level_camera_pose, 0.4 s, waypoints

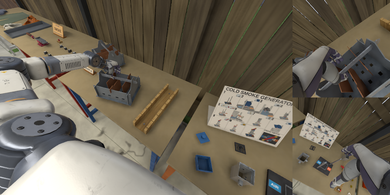R 563 210 -69, 0 100 0, 54 0 84, 96, tips 15 -12 123, 21 106 124, 4 106 125, -13 107 122, -28 104 102. L -208 533 649, 7 100 6, -49 9 -87, 40, tips 15 -19 124, 20 -75 125, 5 -74 125, -13 -73 121, -28 -75 109. Head 33 50. Camera 718, 0 77 64, 100 0 0
R641553233500600500554500584096t500500500i500500500m500500500r500500500l500500500 L448633412507600506451509413040t500500500i500500500m500500500r500500500l500500500 E500500

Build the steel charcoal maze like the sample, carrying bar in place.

L448615412507600506451508413040i501500500m500499500r500498500l500499500
